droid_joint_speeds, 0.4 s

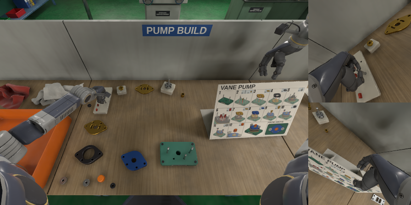R joints 46 89 -59 33 65 -96 -19, 560 -495 304, -47 -1 -88, 88 2 -47, 40, tips 15 20 124, 24 75 125, 6 74 125, -10 40 66, -21 39 60. L joints 53 59 -95 66 42 -36 31, 623 303 48, 7 0 -100, -100 0 -7, 0, tips 17 -35 106, 19 -54 108, 6 -43 71, -9 -40 63, -21 -39 57. Torso joints 653. Base. Head 0 53. Camera 109 -1 705, 60 0 -80, 0 -100 0

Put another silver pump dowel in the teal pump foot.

[0.00, 0.00, 0.00, 0.00, 0.00, 0.00, 0.00, 0.58, 0.000, 0.000, 0.000, 0.000, 0.000, 0.000, 0.000, 0.000, 0.000, 0.000, 0.000, 0.000, 0.000, 0.000, 0.000, 0.02, 0.06, -0.05, 0.05, 0.03, -0.01, 0.04, 1.00, 0.000, 0.000, 0.000, 0.000, 0.000, 0.000, 0.000, 0.000, -0.003, 0.000, -0.003, -0.005, 0.000, -0.003, -0.002, 0.000, 0.000, 0.000, 0.000, 0.00, 0.00]
